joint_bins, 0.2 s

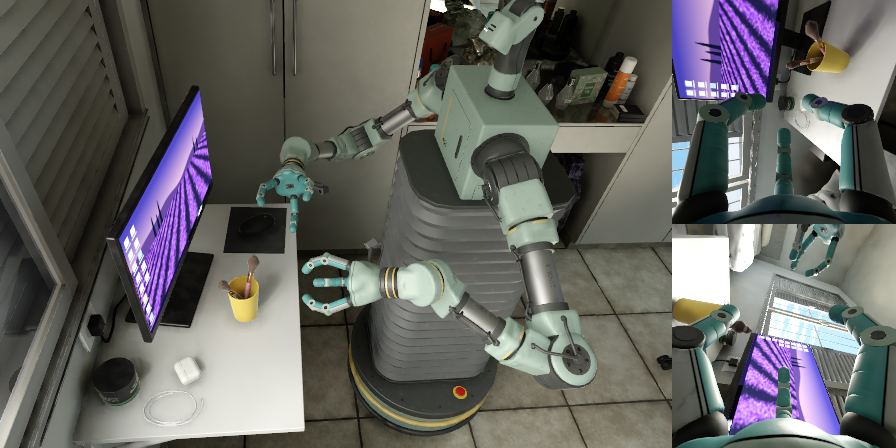R joints 35 18 -39 95 -86 53 117, 508 86 218, 11 99 3, 22 -6 97, 109, tips 0 -63 147, 54 31 147, -55 31 147. L joints -19 63 21 138 63 -49 81, 460 343 247, 88 -32 -36, -48 -58 -66, 48, tips 0 32 147, 28 -16 147, -28 -16 147. Torso joints 387. Camera 519 984 1037, -11 -71 -69, -99 9 6

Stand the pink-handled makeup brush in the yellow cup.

done
